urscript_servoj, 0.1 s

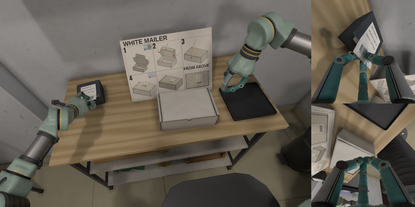R joints 106 38 -92 85 -98 108 16, 529 -166 168, -8 29 -95, -100 2 9, 0, tips 0 -7 147, 7 4 147, -7 4 147. L joints 73 68 -75 93 -129 46 23, 655 434 80, 79 -11 -60, 61 8 79, 10, tips 0 13 147, 12 -7 147, -11 -6 147. Torso joints 294. Base. Camera 118 131 695, 60 -2 -80, -14 -99 -8
servoj([1.8431, 0.6597, -1.6118, 1.4794, -1.7148, 1.8826, 0.2785]) # right
rq_move(255) # right
set_thumb([0.000, -0.007, 0.147]) # right
set_index([0.007, 0.004, 0.147]) # right
set_middle([-0.007, 0.004, 0.147]) # right
servoj([1.2824, 1.1895, -1.3102, 1.6237, -2.2446, 0.8050, 0.4085]) # left
rq_move(236) # left
set_thumb([0.000, 0.013, 0.147]) # left
set_index([0.012, -0.007, 0.147]) # left
set_middle([-0.011, -0.006, 0.147]) # left
set_torso([0.294])
set_base([0.000, 0.000, 0.0000])

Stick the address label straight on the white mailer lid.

set_thumb([0.000, -0.002, 0.144]) # right
set_index([0.001, 0.000, 0.144]) # right
set_middle([-0.002, 0.002, 0.144]) # right
servoj([1.2851, 1.1892, -1.3098, 1.6231, -2.2437, 0.8074, 0.4064]) # left
rq_move(255) # left
set_thumb([0.000, 0.009, 0.147]) # left
set_index([0.007, -0.004, 0.147]) # left
set_middle([-0.006, -0.003, 0.147]) # left
set_base([0.000, 0.000, 0.0003])
